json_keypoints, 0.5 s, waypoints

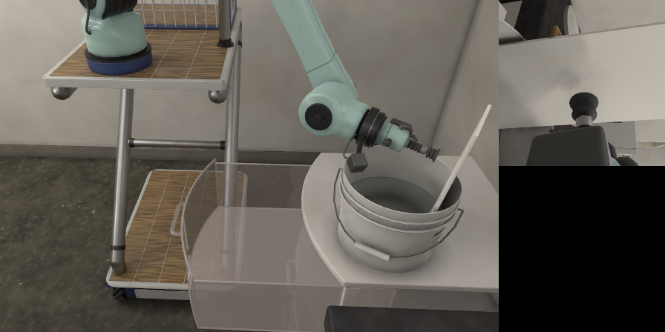R 741 619 399, 45 88 -17, 1 18 98, 40. Camera 1288 336 769, -81 -3 -59, -4 100 0
{"arm": {"points": [687.7, 513.1, 419.0, 740.9, 613.1, 369.3, 741.7, 624.0, 428.3]}}

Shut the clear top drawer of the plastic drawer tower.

{"arm": {"points": [648.5, 371.2, 442.4, 692.8, 446.4, 354.7, 707.5, 473.7, 406.1]}}
